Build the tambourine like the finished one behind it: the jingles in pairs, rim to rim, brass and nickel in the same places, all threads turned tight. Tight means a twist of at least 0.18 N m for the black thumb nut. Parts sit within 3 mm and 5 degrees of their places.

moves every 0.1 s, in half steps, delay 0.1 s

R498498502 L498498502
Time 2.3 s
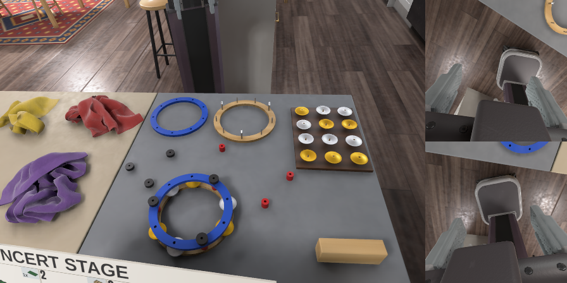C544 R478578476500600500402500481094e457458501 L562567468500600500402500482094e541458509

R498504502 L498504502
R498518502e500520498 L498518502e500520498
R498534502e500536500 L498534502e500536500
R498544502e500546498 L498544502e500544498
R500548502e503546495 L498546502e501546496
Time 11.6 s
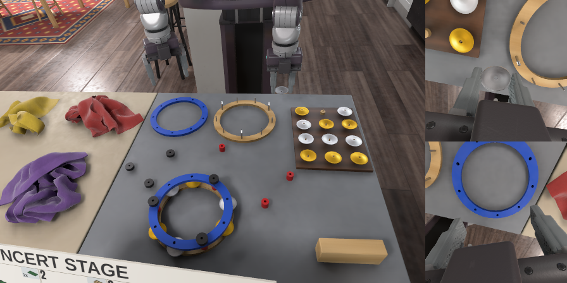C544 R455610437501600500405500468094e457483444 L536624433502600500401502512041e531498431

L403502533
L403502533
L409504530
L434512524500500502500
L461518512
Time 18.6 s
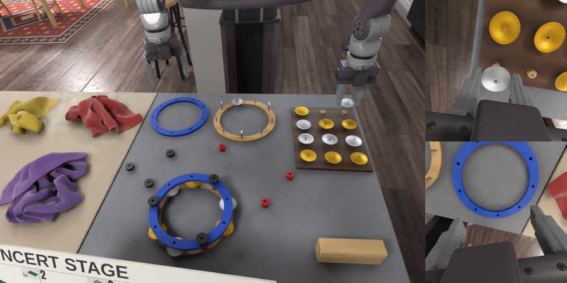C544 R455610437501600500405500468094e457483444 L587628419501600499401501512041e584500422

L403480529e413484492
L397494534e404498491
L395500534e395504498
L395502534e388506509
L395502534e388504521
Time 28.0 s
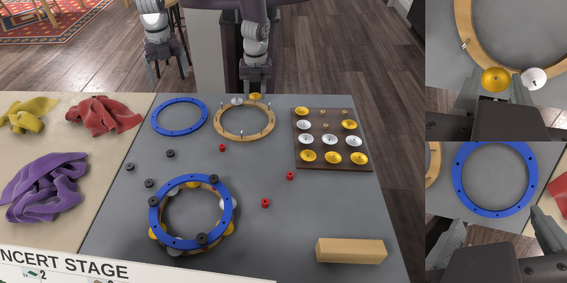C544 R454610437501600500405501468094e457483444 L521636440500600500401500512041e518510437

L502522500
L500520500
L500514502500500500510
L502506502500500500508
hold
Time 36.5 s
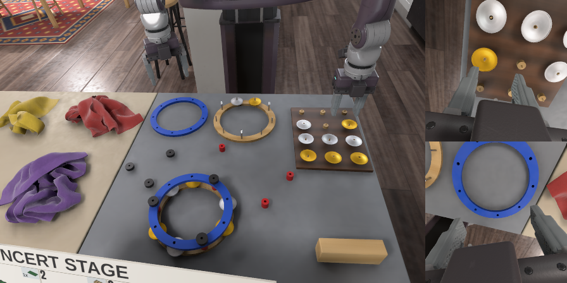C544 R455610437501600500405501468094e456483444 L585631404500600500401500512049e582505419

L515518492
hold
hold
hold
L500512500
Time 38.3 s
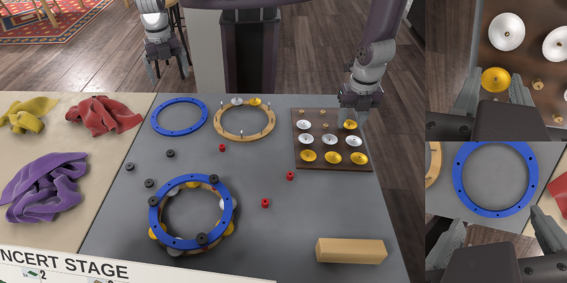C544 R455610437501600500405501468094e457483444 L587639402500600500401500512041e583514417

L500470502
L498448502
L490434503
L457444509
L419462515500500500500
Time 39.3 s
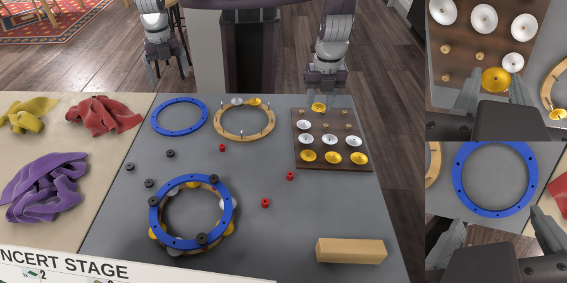C544 R455610437501600500405501468094e457483444 L557624407501600500401501511041e556499422

L392500522
L390502522
L390502522
L390500522
L390500522
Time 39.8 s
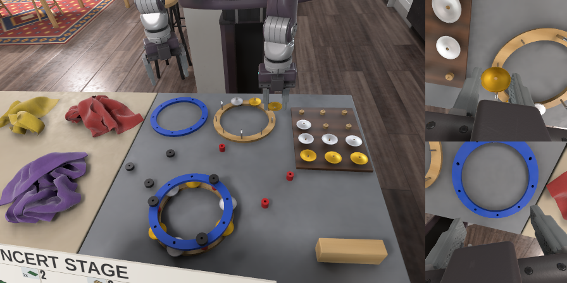C544 R454610437501600500405501468094e457483444 L527624413501600500401501511041e533500429

L392500522
L390500520
L390500520
L398502520
L421510517
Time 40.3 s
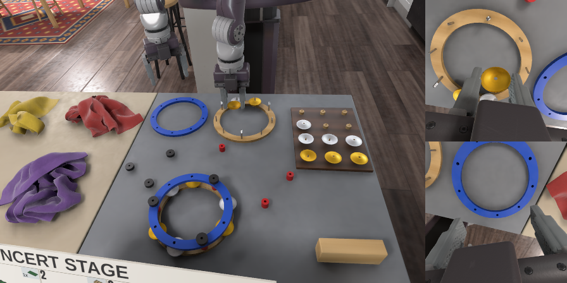C544 R454610437501600500405501468094e457483444 L497625418501600500401501511041e515504438

L453518511
L479514506
hold
hold
hold
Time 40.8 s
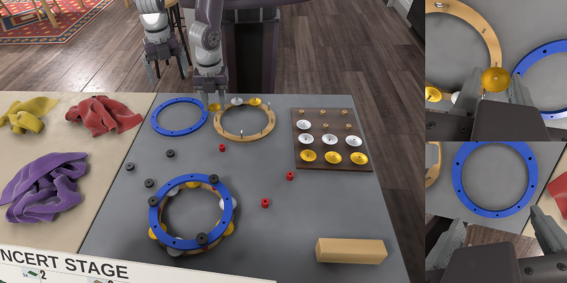C544 R454610437501600500405501468094e457483444 L488628420500600500401500512041e511508440

L500516502
L500530502
L500532502
L502526502
L502518502
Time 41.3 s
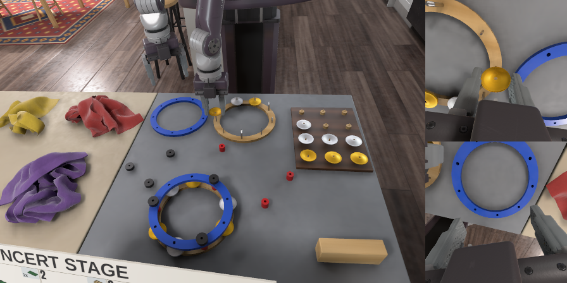C544 R454610437501600500405501468094e457483444 L488634420501600500401501511041e510514439

L502514502
L502518502
L502522502
L500520502
L500514502500500502510
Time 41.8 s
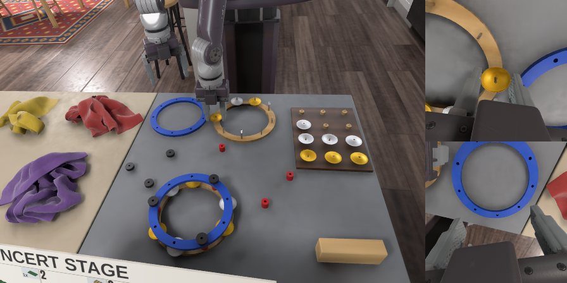C544 R454610437501600500405501468094e457483444 L488639420501600500401501511041e509519438

L502506500500500502508
hold
hold
hold
hold
L500486502
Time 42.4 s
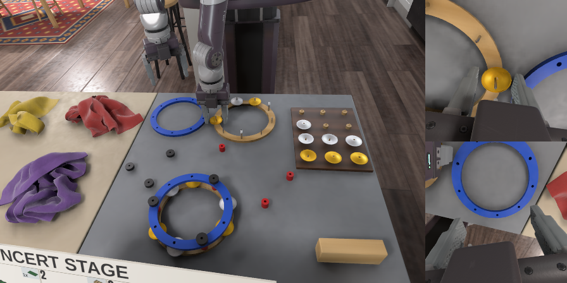C544 R454610437501600500405501468094e457483444 L488641420500600500401500511049e510520438

L502470502
L506452499
L515442494
L542454477
L570474460
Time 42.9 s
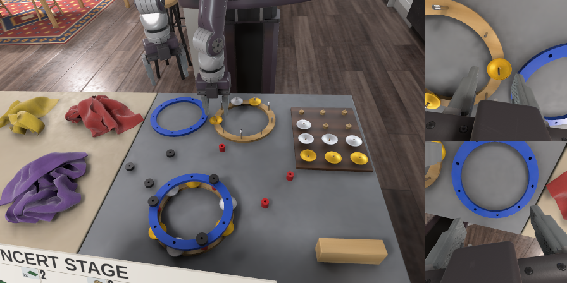C544 R454610437501600500405501468094e457483444 L492630418500600500401500512049e514509437

L587488450
L591496448
L591500450
L589500450498500498500
L589500450
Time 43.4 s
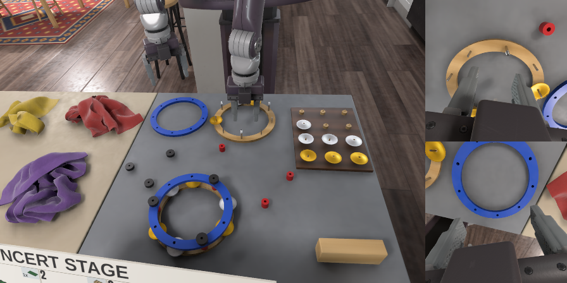C544 R454610437501600500405501468094e457483444 L516628403499600500401499512049e530507426

L591500450
L591500448
L591500448
L589500448
L591500450
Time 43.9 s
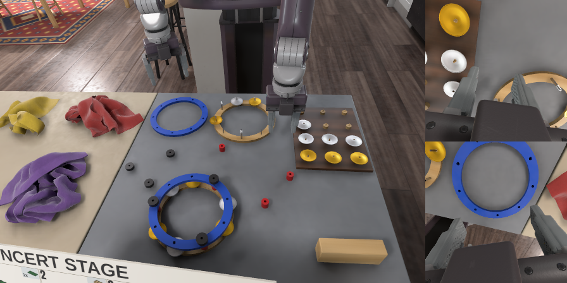C544 R455610437501600500405501468094e456483444 L540629389499600500401499512049e548508417

L589500448
L589502448
L589504448
L581512455
L555522470
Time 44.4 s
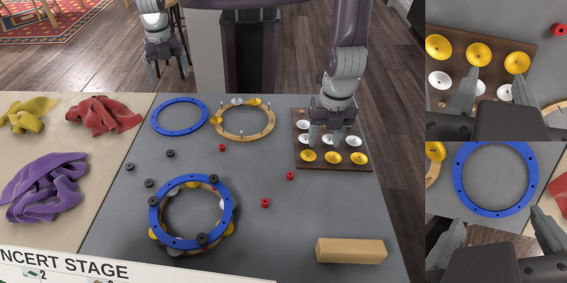C544 R455610437501600500405501468094e456483444 L563630375499600500401499511049e565514412

L528530485
L509520495
L502506500
hold
hold
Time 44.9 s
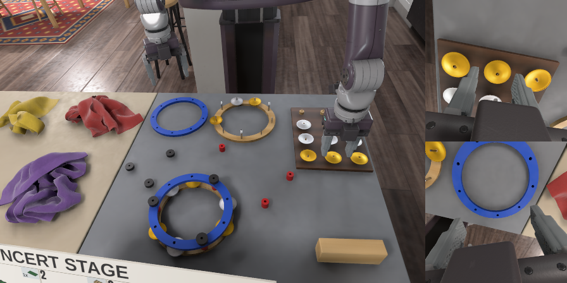C544 R455610437501600500405501468094e457483444 L567634373500600500401500512049e567519411

L498510500
L496522500
L496522500
L498518502
hold
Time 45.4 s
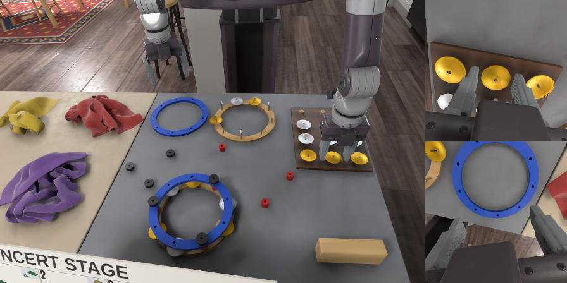C544 R455610437501600500405501468094e457483444 L566639372500600500401500511049e567524411

hold
hold
L500498502500500500488
L500500500
hold
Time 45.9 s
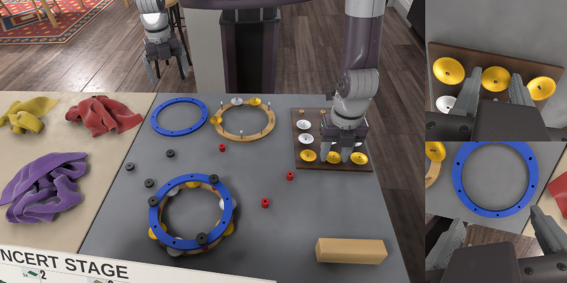C544 R455610437501600500405501468094e457483444 L566640373500600500401500512041e567524411

hold
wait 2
L500486502
L500470502
L500452502
L495440507
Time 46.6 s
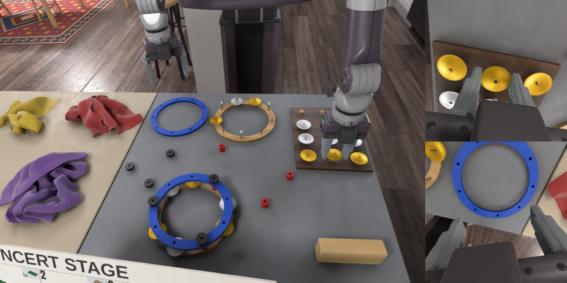C544 R455610437501600500405501468094e457483444 L566634372500600499401500512041e567518411

L468444522
L438458539
L421478549
L414492554
L412500554
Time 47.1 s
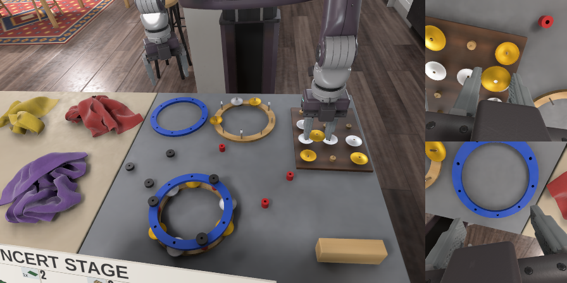C544 R455610437501600500405501468094e457483444 L550625383501600499401501511041e555506416

L412500554
L412500556
L412500554
L412502554
L412500554
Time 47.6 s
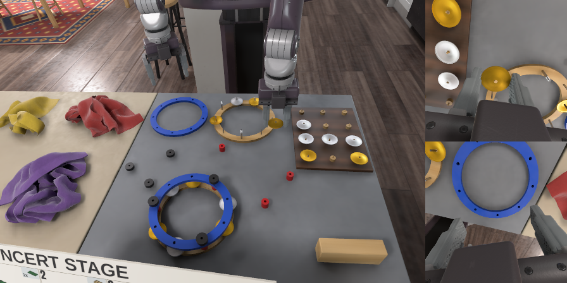C544 R454610437501600500405501468094e457483444 L526625397501600499401501511041e538504423

L412500556
L413502554
L413502554
L412500554
L413500554
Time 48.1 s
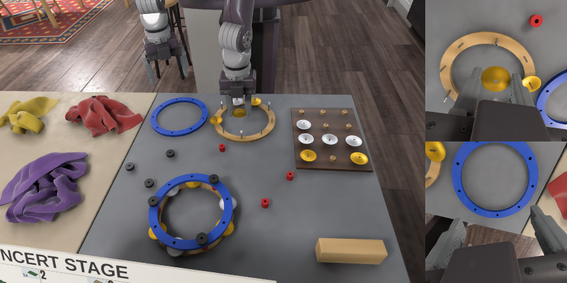C544 R454610437501600500405501468094e457483444 L502625412501600499401501511041e520505434

L417502552
L440512539
L466520524
L485512510
hold
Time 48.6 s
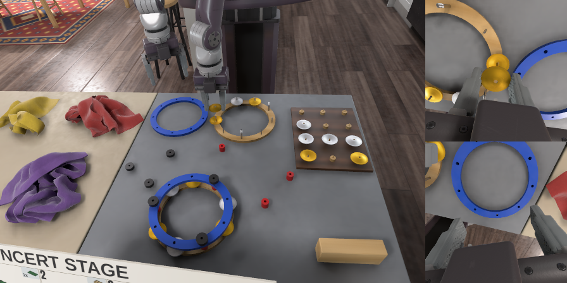C544 R454610437501600500405501468094e457483444 L488628420500600500401500511041e512509440

hold
L502500502
L502502502
L502516502
L502530502
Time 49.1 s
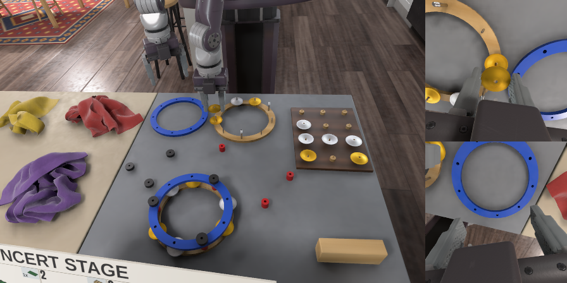C544 R454610437501600500405501468094e457483444 L488630420500600500401500512041e511510440

L502530502
L502526504
L502524502
L502524502
L500518500
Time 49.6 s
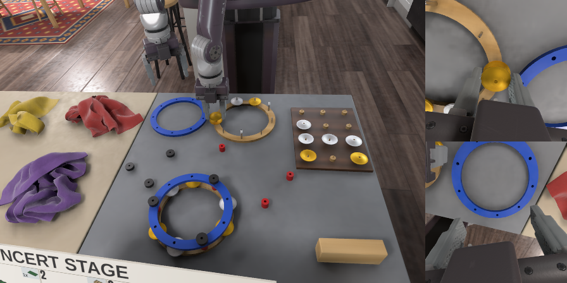C544 R454610437501600500405501468094e457483444 L488638420500600500401500511041e510517439

L500514502500500500510
L502508502500500500508
hold
hold
hold
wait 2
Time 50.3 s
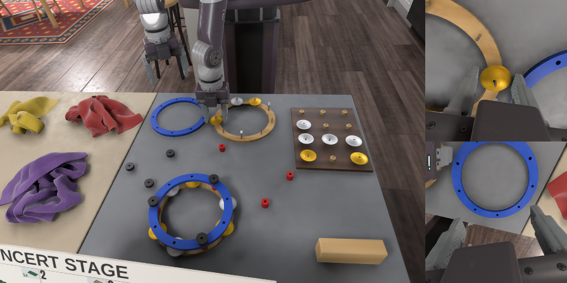C544 R454610437501600500405501468094e457483444 L488640420500600500401500511049e510519439

L502484502
L502468502
L508454499
L519448494
L550460480
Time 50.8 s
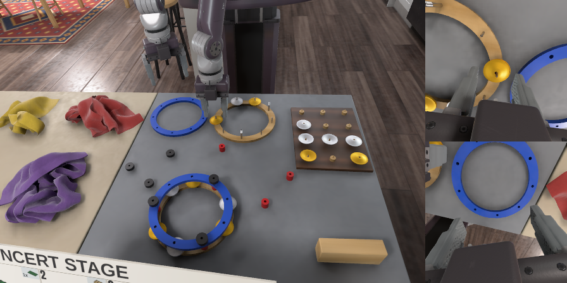C544 R454610437501600500405501468094e457483444 L490631419500600500401500511049e512511439

L579478467
L592490459500502500500
L596498459
L596500459
L594500459
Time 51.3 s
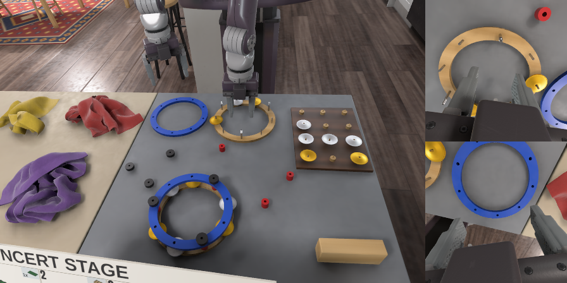C544 R454610437501600500405501468094e456483444 L513628408499600500401499512049e527506429

L594500461500502498500
L594500459
L594500459
L594502459
L594504459
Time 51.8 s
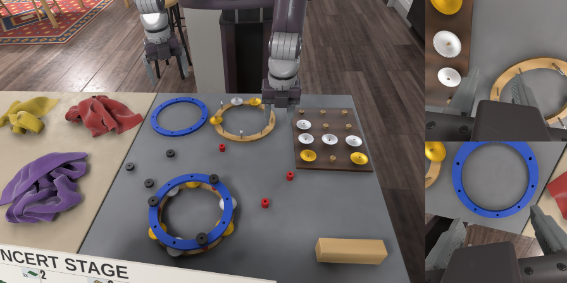C544 R455610437501600500405501468094e456483444 L538629397499600500401499513049e546506420

L588508462500502498500
L561518473
L533524486
L513516494
hold
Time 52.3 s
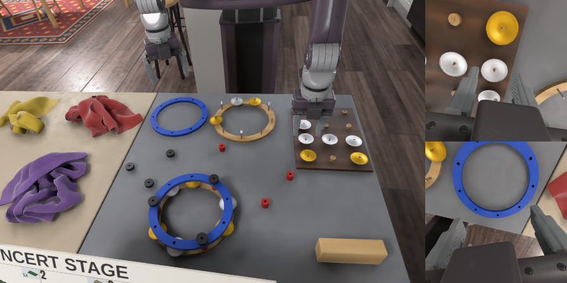C544 R455610437501600500405501468094e457483444 L552633390500600500401500514049e556511416

L500500502
hold
hold
hold
L500512502
L502524504
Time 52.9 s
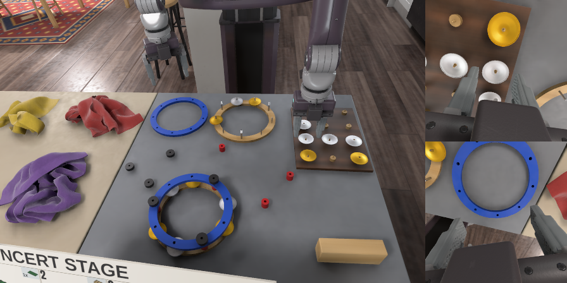C544 R455610437501600500405501468094e457483444 L552634390500600500401500514049e556512415

L502524502
L500520502
hold
L500502502
hold
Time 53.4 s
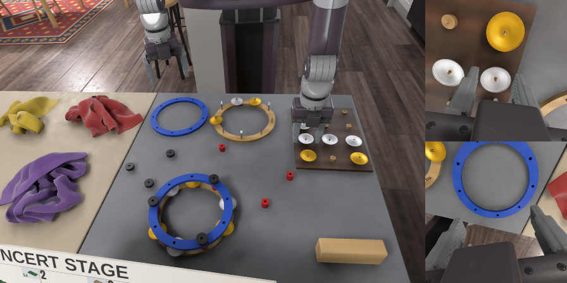C544 R455610437501600500405501468094e457483444 L552639390500600500401500514049e556516415

L500498502498500500488
hold
hold
hold
L500486502
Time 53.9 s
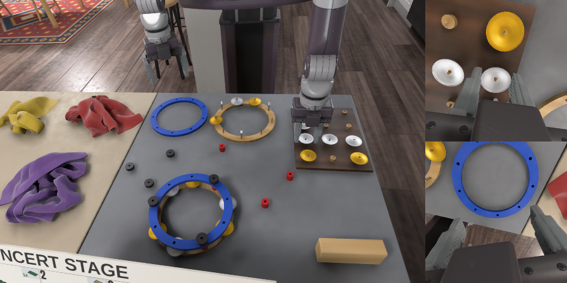C544 R455610437501600500405501468094e457483444 L552639391500600499401500514041e556516415

L500470502
L500454502
L497446506
L479448525
L459458547
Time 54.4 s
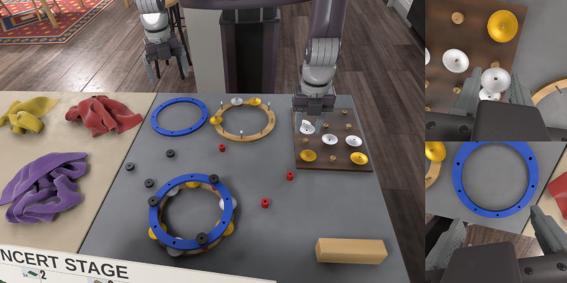C544 R455610437501600500405501468094e457483444 L550627393500600499401500514041e555505418

L445476563
L439494569
L438502571
L441504567
L459512549
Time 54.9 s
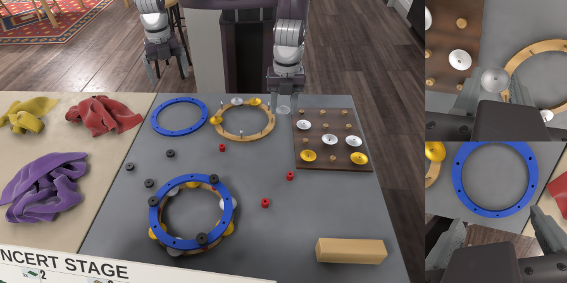C544 R454610437501600500405501468094e457483444 L535625410501600499401501514041e541500426

L479518527
L491514513
hold
hold
hold
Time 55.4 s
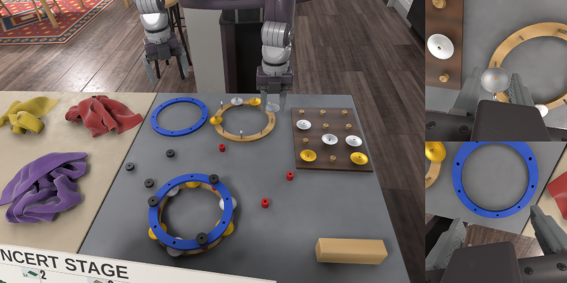C544 R455610437501600500405501468094e457483444 L532628414500600499401500514041e538502427

L502514502
L502530500
L502532500
L502526500
L500520502
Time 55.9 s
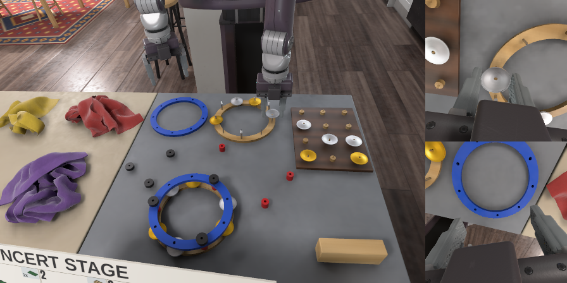C544 R454610437501600500405501468094e457483444 L532635413500600500401501514041e537509425

L500514502
L502518502
L502522502
L500520500
L500514502500500500510
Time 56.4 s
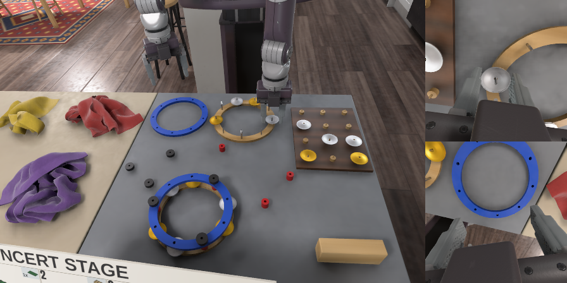C544 R454610437501600500405501468094e457483444 L532640413500600500401500514041e537514424

L500506502500500500508
hold
hold
hold
hold
L502486502
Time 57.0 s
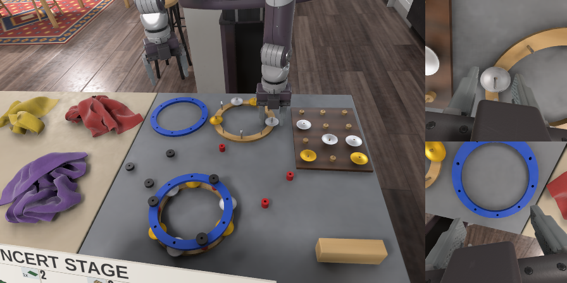C544 R454610437501600500405501468094e457483444 L532641413500600500401501514049e537515424

L502470502e499470494
L504452502
L514444498
L545456489
L576474477e567478484
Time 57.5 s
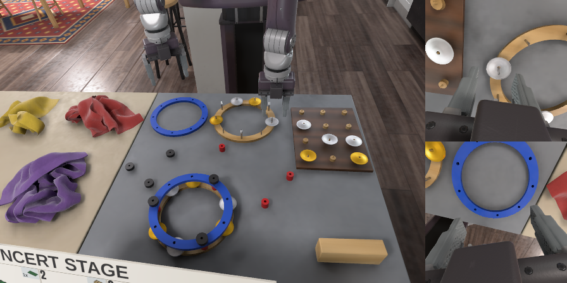C544 R454610437501600500405501468094e456483444 L536630412500600499401500514049e541504424

L591496472e578498479
L587512472e574514480
L560522481
L529528493
L510518497
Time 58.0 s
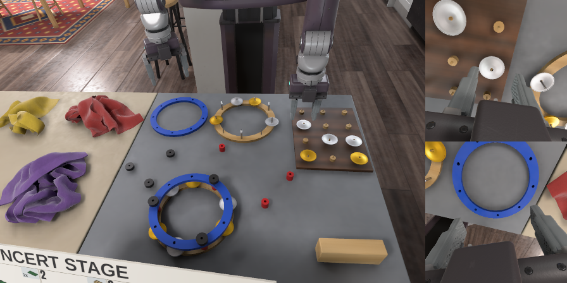C544 R455610437501600500405501468094e457483444 L554634407500600500401500514049e556508419

hold
hold
hold
L504512502
L504522504
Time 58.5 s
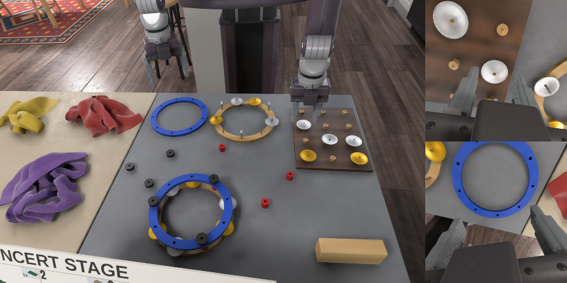C544 R455610437501600500405501468094e457483444 L554635406500600500401500514049e556510418

L502522504
L502518502
hold
L500502502
hold
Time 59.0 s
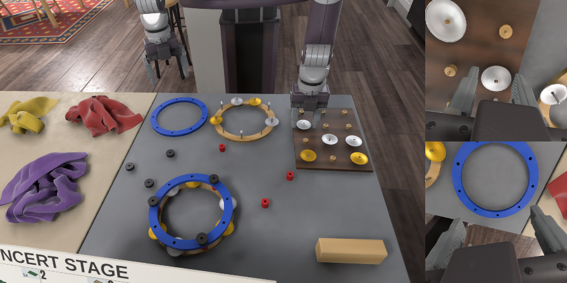C544 R455610437501600500405501468094e457483444 L555640406500600500401500514049e557514418

L500498502500500500488
hold
hold
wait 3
L500486500
L500470500e503474512
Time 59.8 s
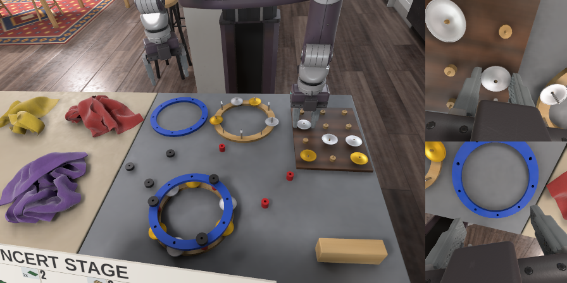C544 R455610437501600500405501468094e457483444 L555639407500600500401500514041e557513418

L500452502
L494440505
L463446512
L430462524
L411482528
